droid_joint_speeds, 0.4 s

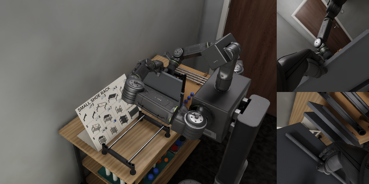R joints 84 66 -107 91 148 -55 83, 493 -216 277, 1 100 2, 4 2 -100, 19, tips 12 24 104, 20 56 105, 5 55 105, -8 34 55, -18 33 50. L joints 98 7 -106 81 137 -25 -44, 487 -192 347, 0 -34 -94, -1 94 -34, 0, tips 13 -34 104, 19 -46 106, 3 -47 105, -8 -34 56, -18 -33 50. Torso joints 850. Base. Camera -205 983 1407, 44 -60 -67, -81 -59 0

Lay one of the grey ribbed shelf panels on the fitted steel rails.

[0.00, -0.01, 0.00, 0.03, -0.01, 0.03, 0.03, 0.76, 0.000, 0.000, 0.000, -0.001, -0.002, 0.002, 0.000, 0.000, 0.000, 0.000, 0.000, 0.000, 0.000, 0.000, 0.000, 0.00, 0.01, 0.00, 0.00, 0.00, 0.01, -0.01, 1.00, 0.000, 0.000, 0.000, 0.000, 0.000, 0.000, 0.000, 0.000, 0.000, 0.000, 0.000, 0.000, 0.000, 0.000, 0.000, 0.000, 0.000, 0.000, 0.000]
